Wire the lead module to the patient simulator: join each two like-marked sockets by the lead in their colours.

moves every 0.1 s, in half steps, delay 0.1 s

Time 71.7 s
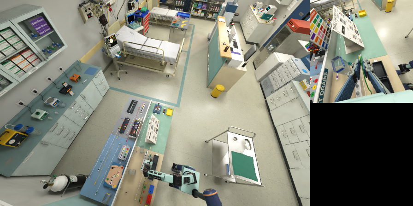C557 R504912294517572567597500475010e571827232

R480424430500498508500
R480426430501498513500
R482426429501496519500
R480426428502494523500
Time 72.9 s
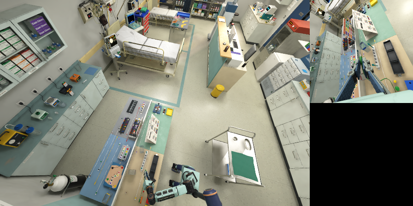C557 R491861242473568568586549486010e595813219

R478432423502494530500
R480434422502494530500
R481434420501494527500
R479434419501494527500
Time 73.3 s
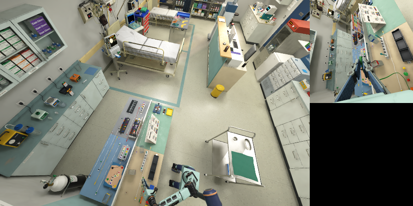C557 R487848227457561567576564489010e597813216

R476438421503494528500
R477438419502492530500
R477436417502492530500
R479436419501494527500
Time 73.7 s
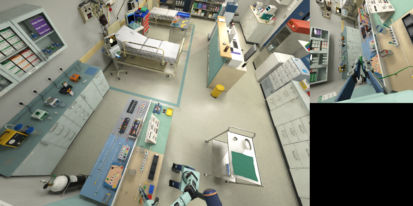C557 R482834209442550565561579493010e596815210

R476436421501494527500
R479434426502492530500
R481426435502492532500
R487420451502492532500
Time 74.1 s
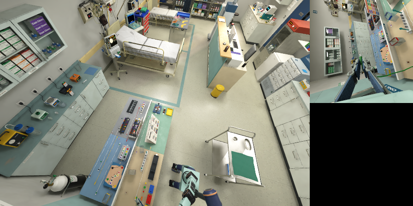C557 R477817190429535561541591496010e591822198

R489416464502492530500
R494410478502492530500
R498404493502492532500
R501408513502494530500
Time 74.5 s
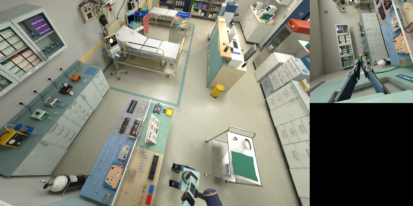C557 R476801183421520558523597498010e591824195

R502416532501494525500
R499432548501494519500
R500446566502496515500
R501460581502498509500
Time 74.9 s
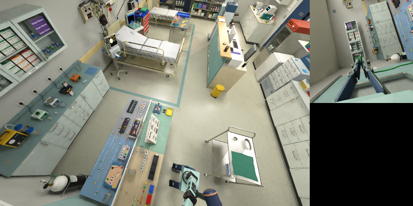C557 R476781191416502554503600500010e598817203

R501472594
R499480601
R500484606
R500484606
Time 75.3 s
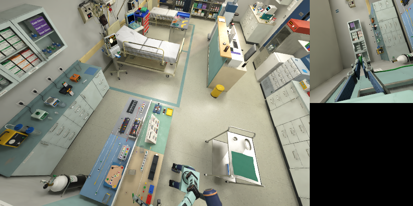C557 R475775212416500554500600500010e605811216

R500482606
R500482606
R500484606
R500484606
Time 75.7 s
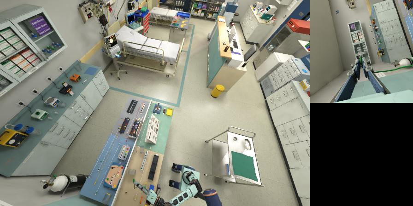C557 R475771235416500554500600500010e610808225

R499482603
R500482604
R500482604
R501482602
